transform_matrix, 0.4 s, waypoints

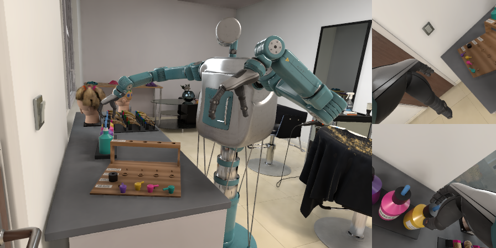R 506 -522 152, -1 -1 -100, 85 -53 0, 44, tips 15 17 124, 24 76 125, 7 77 125. L 438 381 339, 0 0 -100, -97 26 0, 96, tips 15 12 123, 21 -106 124, 4 -106 125. Base. Camera 976 883 476, -58 -78 -24, -81 59 6
right matrix: 0.528 0.849 -0.010 0.506 0.849 -0.528 -0.008 -0.522 -0.012 -0.005 -1.000 0.152; gripper: 0.044; thumb: 0.015 0.017 0.124; index: 0.024 0.076 0.125; middle: 0.007 0.077 0.125
left matrix: -0.258 -0.966 0.000 0.438 -0.966 0.258 0.000 0.381 0.000 0.000 -1.000 0.339; gripper: 0.096; thumb: 0.015 0.012 0.123; index: 0.021 -0.106 0.124; middle: 0.004 -0.106 0.125
base: 0.000 0.000 0.000

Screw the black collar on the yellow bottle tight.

right matrix: -0.071 0.997 -0.009 0.506 0.998 0.071 0.000 -0.523 0.001 -0.009 -1.000 0.153
left matrix: -0.258 -0.966 -0.001 0.438 -0.966 0.258 0.001 0.381 -0.001 0.001 -1.000 0.339
